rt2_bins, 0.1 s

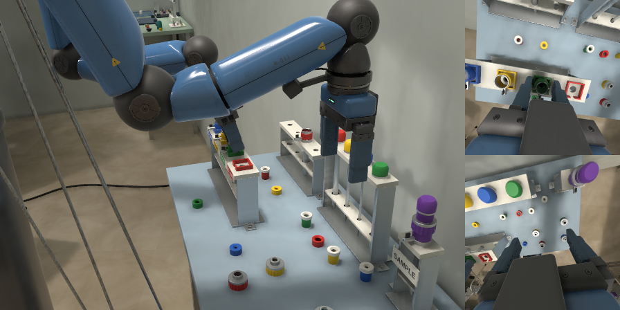R 519 -276 248, 0 0 -100, 0 -100 0, 94. L 414 53 161, 29 0 -96, 0 -100 0, 42. Base. Camera 192 -887 584, 20 88 -43, 97 -24 -4

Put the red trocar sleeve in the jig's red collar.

0 128 128 128 128 128 128 0 129 128 135 128 128 128 142 128 128 128
